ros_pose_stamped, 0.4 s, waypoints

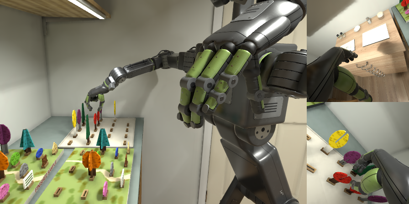R 418 -558 967, 6 -23 -97, 94 -31 13, 27, tips 15 26 125, 24 67 126, 6 68 125, -10 40 66, -21 39 60. L 358 359 1204, 0 0 -100, -100 0 0, 96, tips 15 12 123, 21 -106 124, 4 -106 125, -13 -107 122, -28 -104 102. Base. Camera 553 587 1282, -36 -90 -24, -93 37 2
right_pose: {position: {x: 0.4185, y: -0.5579, z: 0.9667}, orientation: {x: 0.808, y: 0.577, z: -0.042, w: 0.111}}
right_gripper: {position: 0.0266}
right_thumb: {thumb_x: 0.0149, thumb_y: 0.0257, thumb_z: 0.1247}
right_index: {index_x: 0.0241, index_y: 0.0671, index_z: 0.1256}
right_middle: {middle_x: 0.0062, middle_y: 0.0676, middle_z: 0.1253}
right_ring: {ring_x: -0.0097, ring_y: 0.0398, ring_z: 0.0664}
right_little: {little_x: -0.0215, little_y: 0.0387, little_z: 0.0598}
left_pose: {position: {x: 0.3579, y: 0.3589, z: 1.2040}, orientation: {x: -0.707, y: 0.707, z: 0.001, w: 0.000}}
left_gripper: {position: 0.0960}
left_thumb: {thumb_x: 0.0150, thumb_y: 0.0120, thumb_z: 0.1231}
left_index: {index_x: 0.0211, index_y: -0.1056, index_z: 0.1242}
left_middle: {middle_x: 0.0040, middle_y: -0.1062, middle_z: 0.1253}
left_ring: {ring_x: -0.0126, ring_y: -0.1069, ring_z: 0.1215}
left_little: {little_x: -0.0282, little_y: -0.1044, little_z: 0.1022}
base: {forward: 0.0000, left: 0.0000, turn_left: 0.000}

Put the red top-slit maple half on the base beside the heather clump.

right_pose: {position: {x: 0.4187, y: -0.5561, z: 0.9632}, orientation: {x: 0.808, y: 0.578, z: -0.042, w: 0.111}}
right_gripper: {position: 0.0247}
right_thumb: {thumb_x: 0.0149, thumb_y: 0.0288, thumb_z: 0.1247}
right_index: {index_x: 0.0241, index_y: 0.0641, index_z: 0.1256}
right_middle: {middle_x: 0.0062, middle_y: 0.0650, middle_z: 0.1253}
right_little: {little_x: -0.0211, little_y: 0.0392, little_z: 0.0594}
left_pose: {position: {x: 0.3580, y: 0.3590, z: 1.2040}, orientation: {x: -0.707, y: 0.707, z: 0.001, w: 0.000}}
base: {forward: -0.0001, left: -0.0001, turn_left: 0.000}
